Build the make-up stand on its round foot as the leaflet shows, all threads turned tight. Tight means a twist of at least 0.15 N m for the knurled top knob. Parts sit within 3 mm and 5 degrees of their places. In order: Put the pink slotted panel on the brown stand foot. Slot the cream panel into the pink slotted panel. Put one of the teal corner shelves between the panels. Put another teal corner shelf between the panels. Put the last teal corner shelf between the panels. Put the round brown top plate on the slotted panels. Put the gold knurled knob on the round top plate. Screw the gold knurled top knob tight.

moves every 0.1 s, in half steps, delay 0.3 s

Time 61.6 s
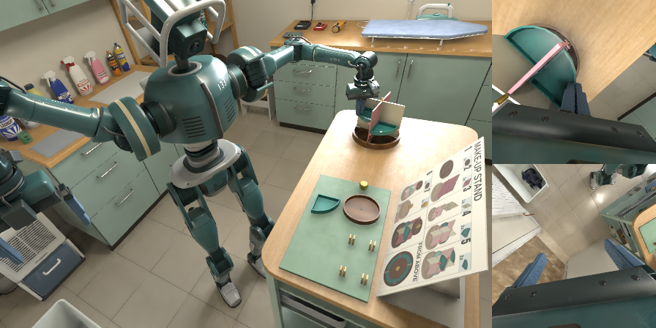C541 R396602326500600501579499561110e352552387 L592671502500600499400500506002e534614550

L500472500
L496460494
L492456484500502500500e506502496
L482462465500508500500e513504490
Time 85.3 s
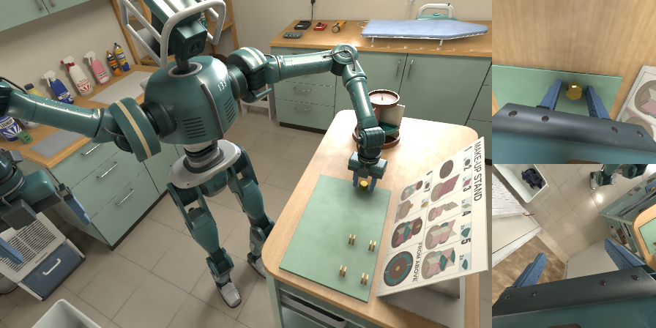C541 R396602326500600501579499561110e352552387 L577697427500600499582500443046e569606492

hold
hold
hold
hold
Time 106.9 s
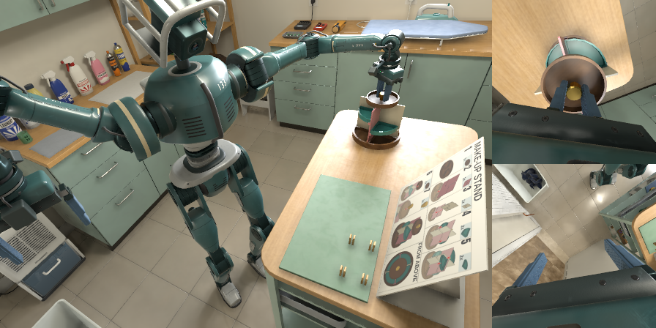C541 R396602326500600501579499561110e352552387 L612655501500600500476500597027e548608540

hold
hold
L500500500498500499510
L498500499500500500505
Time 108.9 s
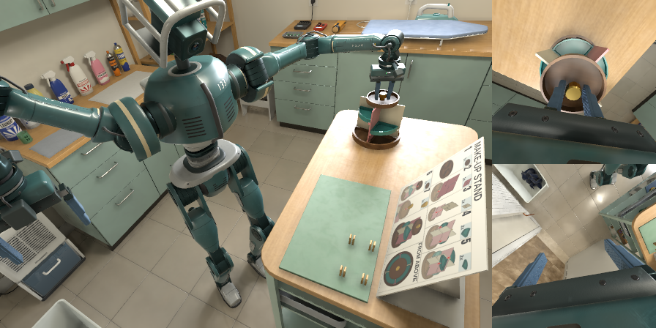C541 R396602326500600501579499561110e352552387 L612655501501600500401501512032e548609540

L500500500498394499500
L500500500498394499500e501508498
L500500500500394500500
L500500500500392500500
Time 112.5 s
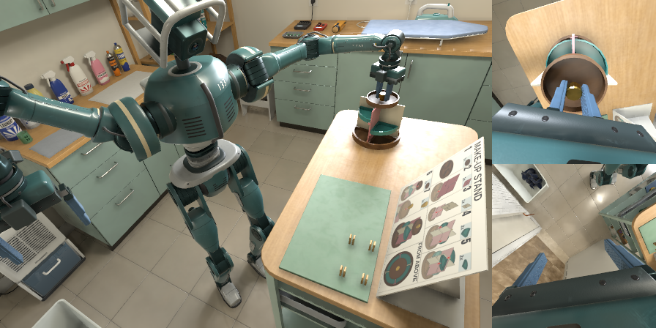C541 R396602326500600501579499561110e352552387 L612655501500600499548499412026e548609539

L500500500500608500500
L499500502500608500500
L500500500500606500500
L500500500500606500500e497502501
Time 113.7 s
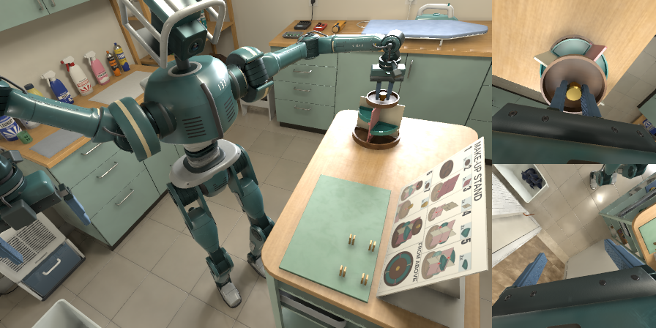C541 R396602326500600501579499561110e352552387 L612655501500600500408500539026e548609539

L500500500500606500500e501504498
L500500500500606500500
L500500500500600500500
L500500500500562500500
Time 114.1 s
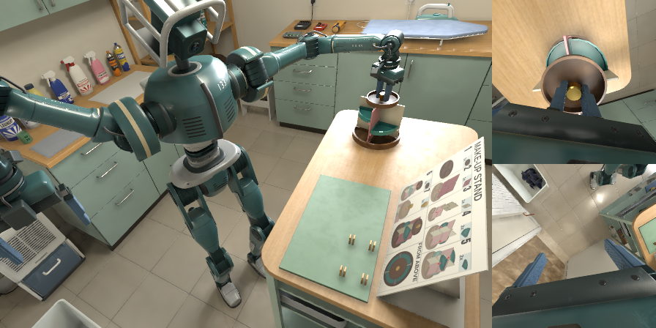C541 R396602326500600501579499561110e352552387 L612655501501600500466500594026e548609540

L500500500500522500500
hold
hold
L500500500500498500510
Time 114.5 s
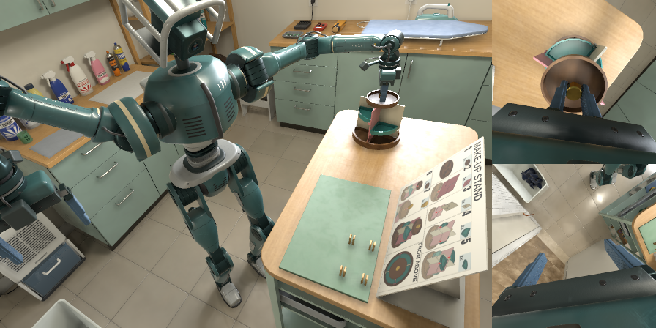C541 R396602326500600501579499561110e352552387 L612655501501600499532500595026e548609540

L500500500500498500506
L500500500500500500500
hold
L500500500500494500500
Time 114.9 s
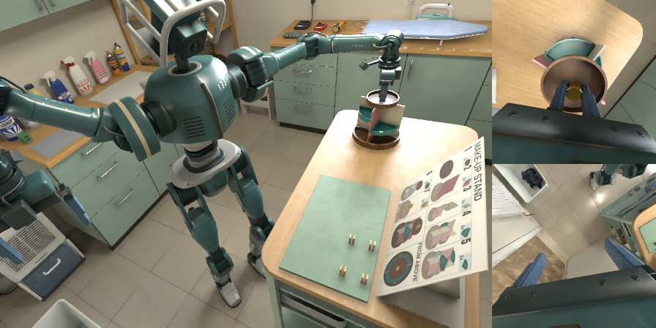C541 R396602326500600501579499561110e352552387 L612655501501600499533500594030e548609540

L500500500500458500500
L500500500500420500500
L500500500500406500500e498506499
L500500500498404499500
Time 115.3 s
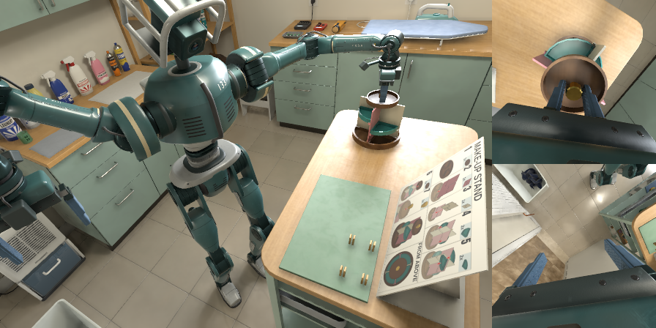C541 R396602326500600501579499561110e352552387 L612655501501600499531500595032e548609540

L500500500498402499500
L500500500500402500500
L500500500500402500500
L500500500500402500500e498504499
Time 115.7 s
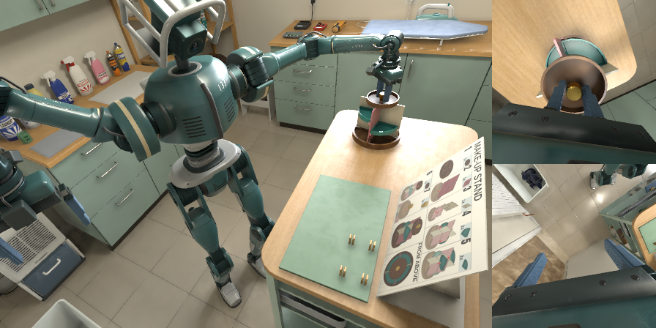C541 R396602326500600501579499561110e352552387 L612655501501600499466501594032e548609540

L500500500498402499500
L500500500498402499500
L499502502500402500500
L500500500500402500500
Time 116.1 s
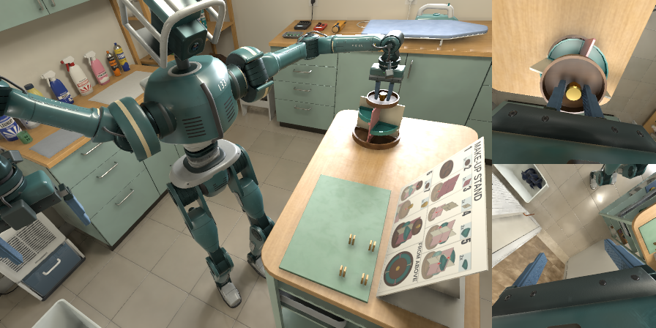C541 R396602326500600501579499561110e352552387 L612655501501600500411501545032e548609540

L500500500500402500500e498506499
L501500498500404500500
L500500500500404500500
L500500500500410500500
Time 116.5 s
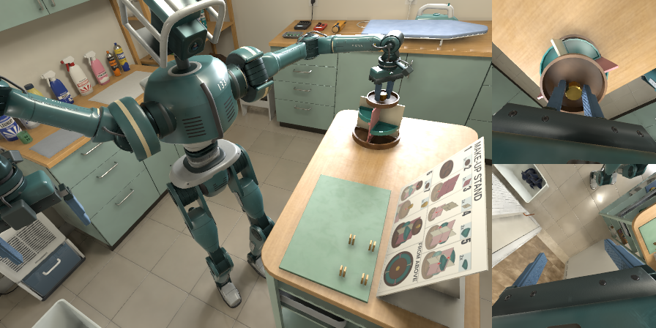C541 R396602326500600501579499561110e352552387 L612655501501600500404501472032e548609540

L500500500498444499500
L500500500498480499500
L498500499
L500500500500500500468
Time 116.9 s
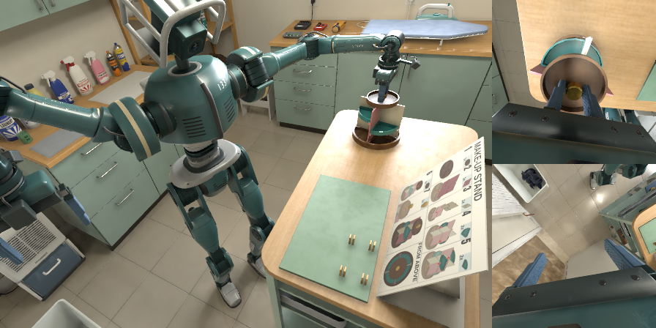C541 R396602326500600501579499561110e352552387 L612655501500600500447500415032e548609539

L500500500
hold
hold
L500500500500508500500
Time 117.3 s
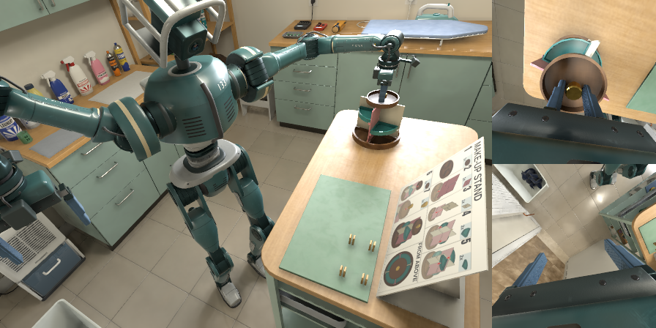C541 R396602326500600501579499561110e352552387 L612655501500600499455499411030e548609540

L500500500502540501500
L500500500502574501500e498504499
L500502500500588500500
L500502500500590500500
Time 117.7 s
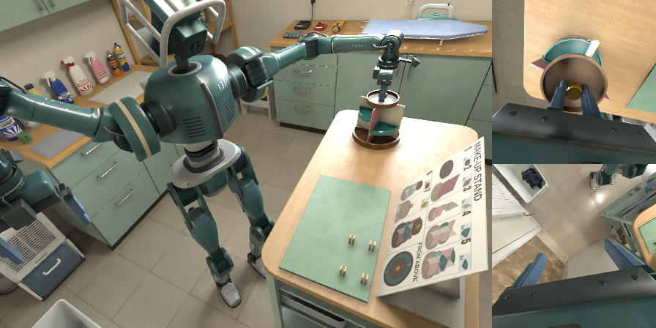C541 R396602326500600501579499561110e352552387 L612655501501600499453500412027e548609540

L500502500500592500500
L500502500500592500500
L500504500500592500500e501504498
L500504500500592500500
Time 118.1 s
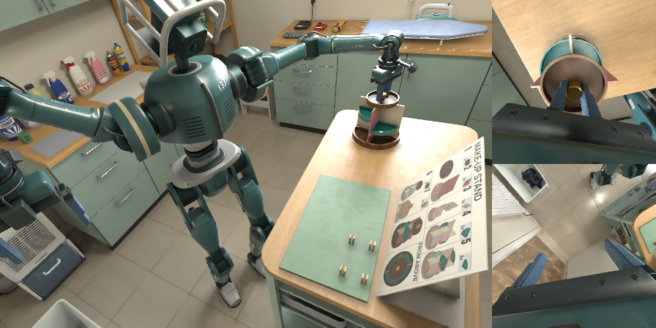C541 R396602326500600501579499561110e352552387 L612655501501600500410500456027e548609540

L500504500500590500500
L500504500500590500500
L500504500500592500500
L500506500500590500500e497506501
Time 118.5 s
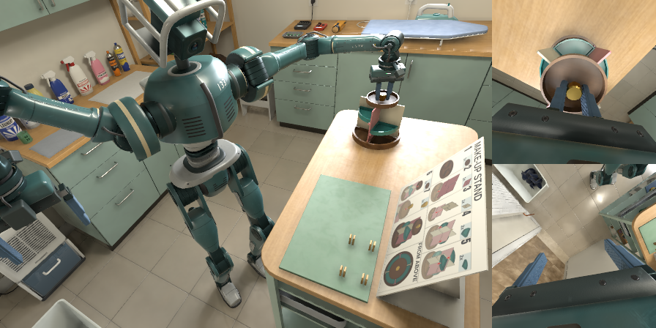C541 R396602326500600501579499561110e352551387 L612655501501600500403501525026e548609540

L500506500500582500500
L500506500500572500500
L500506500500558500500
L500506500500544500500
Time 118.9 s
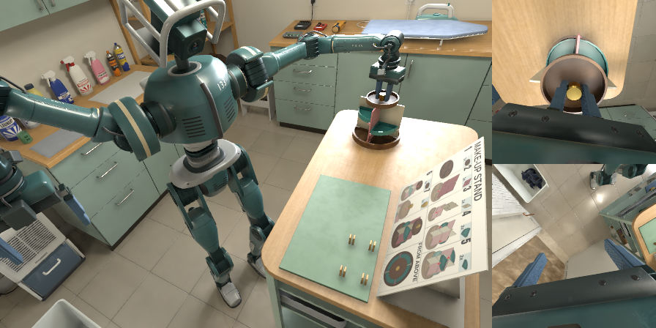C541 R396602326500600501579499561110e352552387 L612655501501600500441501581026e548609540

L500506500500540500500
L500506500500536500500
L500506500500522500500
hold
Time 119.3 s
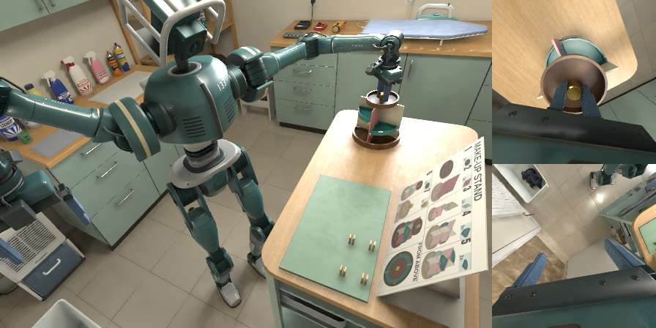C541 R396602326500600501579499561110e352552387 L612655501501600500482500598026e548609540

L500506500500504500500
hold
L500506500500502500518
hold
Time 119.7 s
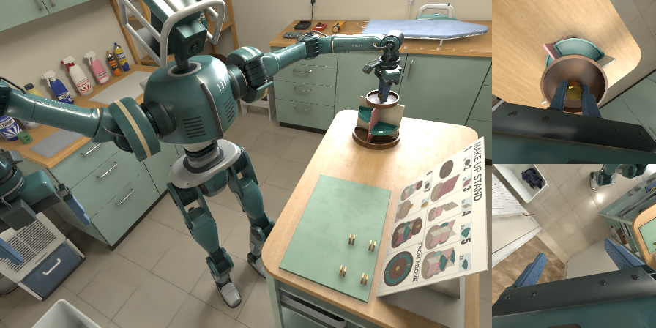C541 R396602326500600501579499561110e352552387 L612655501501600500498500600026e548609540

hold
hold
L500496500500502500511
L500482500
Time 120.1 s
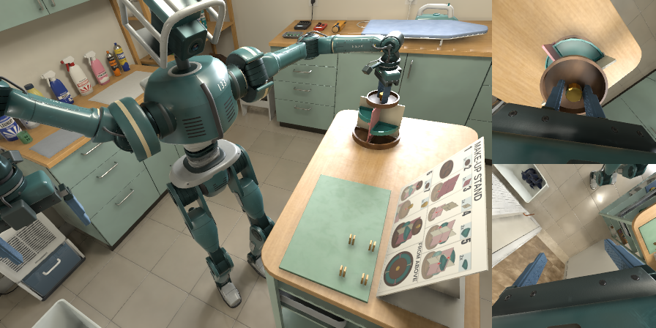C541 R396602326500600501579499561110e352552387 L612656501501600500498500600041e548609540

L500464500
L492444499
L482432497
L459440494e491514507
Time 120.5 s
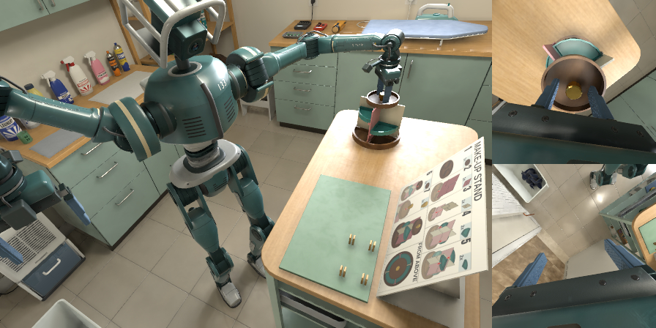C541 R396602326500600501579499561110e352552387 L612653501501600500500500600055e548609540

L437458491e479522520
L424476491e468512530
L417488492499498502500e462504534
L417492492e460496535
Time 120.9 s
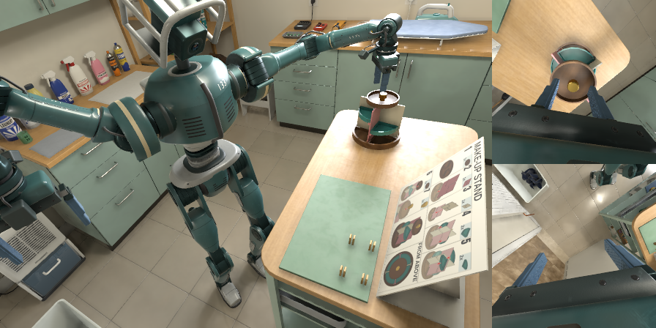C541 R396602326500600501579499561110e352552387 L603639500501600500500500600055e546611541

L422492490499500502500e460490534
L438494492e471490523
L457496495e478490517
L477500497
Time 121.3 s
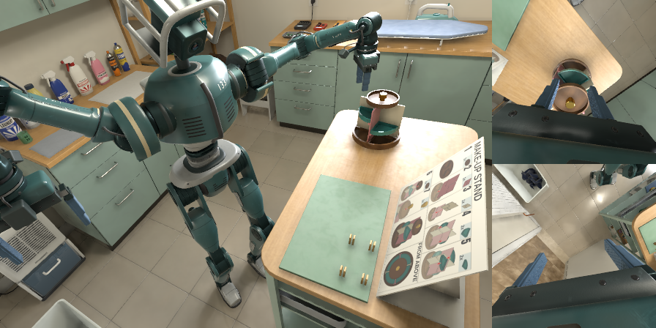C541 R396602326500600501579499561110e352552387 L588637499502600500499500600055e539611547

hold
hold
hold
hold
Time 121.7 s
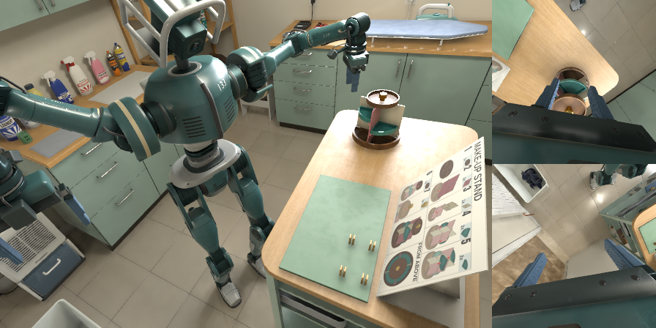C541 R396602326500600501579499561110e352552387 L580636498501600500499500600055e534609551

hold
hold
hold
hold
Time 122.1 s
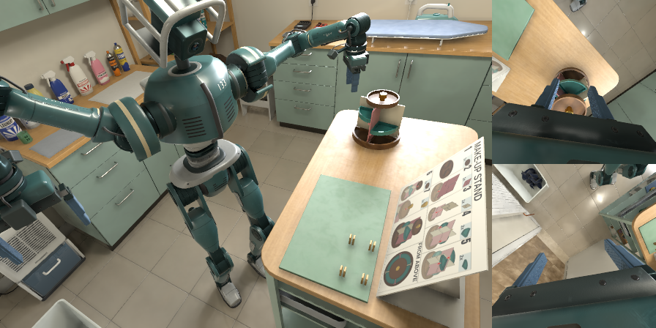C541 R396602326500600501579499561110e352552387 L580636498501600500499500600055e535609551

hold
hold
hold
hold
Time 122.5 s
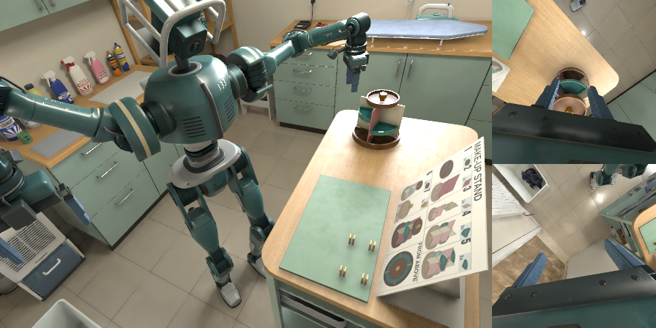C541 R396602326500600501579499561110e352552387 L580636498501600500499500600055e535609551

done
